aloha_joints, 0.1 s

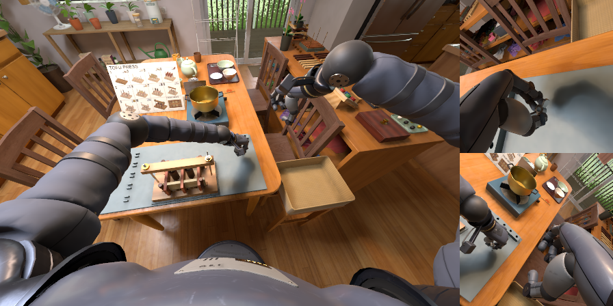R joints 90 47 -76 117 70 -76 45, 518 -120 378, 0 0 -100, 90 43 0, 22, tips 17 21 106, 17 73 108, 6 44 74, -10 40 66, -21 39 60. L joints 77 15 -116 70 66 -24 31, 600 -11 61, 0 1 -100, -70 71 0, 9, tips 16 -33 124, 25 -56 125, 7 -57 125, -9 -40 58, -21 -40 53. Torso joints 749. Base. Camera 124 5 701, 59 5 -81, 8 -100 0
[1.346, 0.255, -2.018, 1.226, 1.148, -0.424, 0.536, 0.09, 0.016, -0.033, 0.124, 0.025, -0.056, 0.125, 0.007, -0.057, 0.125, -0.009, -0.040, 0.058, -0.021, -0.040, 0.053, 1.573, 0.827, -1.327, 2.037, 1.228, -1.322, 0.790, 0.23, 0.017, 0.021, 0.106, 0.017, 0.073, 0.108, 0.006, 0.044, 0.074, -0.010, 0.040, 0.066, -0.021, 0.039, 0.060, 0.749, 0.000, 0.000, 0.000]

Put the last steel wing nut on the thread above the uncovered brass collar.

[1.371, 0.411, -1.959, 1.426, 0.904, -0.554, 0.844, 0.00, 0.017, -0.047, 0.119, 0.023, -0.048, 0.123, 0.006, -0.048, 0.122, -0.010, -0.041, 0.056, -0.021, -0.041, 0.051, 1.574, 0.828, -1.326, 2.037, 1.230, -1.323, 0.788, 0.23, 0.017, 0.021, 0.107, 0.016, 0.074, 0.108, 0.006, 0.044, 0.074, -0.010, 0.040, 0.066, -0.021, 0.039, 0.059, 0.748, 0.000, 0.000, -0.001]
